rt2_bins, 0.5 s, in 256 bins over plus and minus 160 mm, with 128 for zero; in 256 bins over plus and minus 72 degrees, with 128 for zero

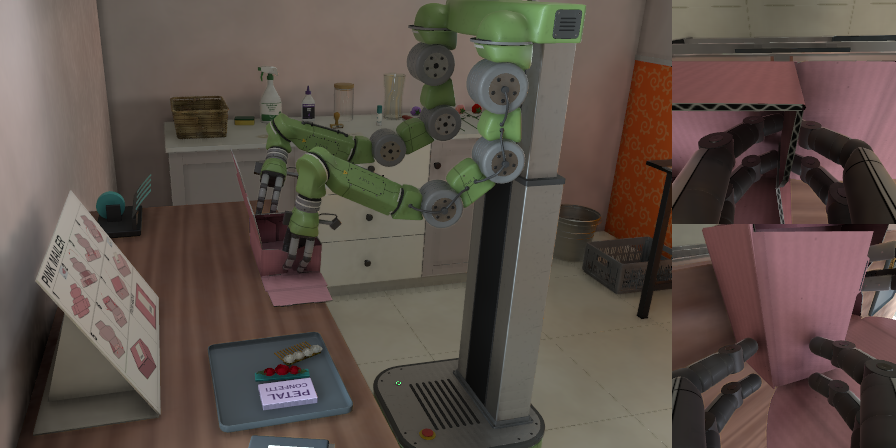R 567 -79 891, 29 63 -72, 2 74 67, 44, tips 19 -30 146, 18 30 146, -18 30 146, -18 -30 147. L 531 125 822, 22 -1 -98, 3 100 -1, 0, tips 17 7 146, 18 -6 146, -18 -9 145, -18 4 144. Base. Camera 783 1514 1475, -23 -90 -36, -97 24 2

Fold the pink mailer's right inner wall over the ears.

0 128 128 128 128 128 128 158 128 128 128 128 128 128 128 128 128 128 128 128 130 130 139 128 122 131 255 128 128 128 128 128 128 128 128 128 128 128 128 128 128 128
